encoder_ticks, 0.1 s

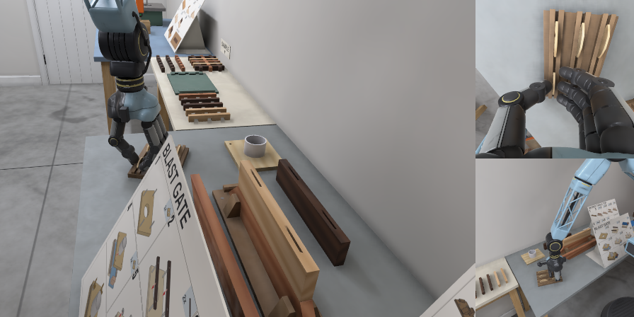R joints -66 48 1 106 -11 25 86, 326 584 839, 6 -1 -100, 98 -17 6, 8, tips 0 -17 175, 30 16 177, 0 15 178, -30 15 178. Torso joints 574. Camera 454 -214 1305, 12 86 -50, 99 -10 8
1297,2597,2063,3259,1926,2329,3031,8,0,-17,175,30,16,177,0,15,178,-30,15,178,574

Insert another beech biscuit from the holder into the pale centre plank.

1297,2597,2063,3260,1926,2329,3031,11,0,-18,177,30,17,178,0,15,178,-30,17,178,574
